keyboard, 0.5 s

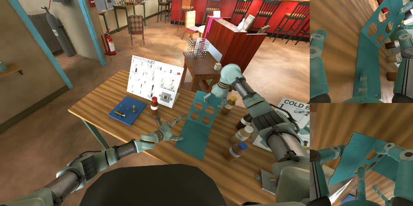R 378 547 524, 6 99 12, -47 14 -87, 62, tips 0 -39 141, 34 20 141, -34 19 141. L 134 636 395, 72 36 59, 31 -93 19, 142, tips 0 82 147, 71 -41 147, -70 -33 148. Base. Camera 1535, 0 73 68, 100 0 0

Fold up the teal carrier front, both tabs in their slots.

R> a49 r43 s93 i1 l1 L> middle 0 -6 -2
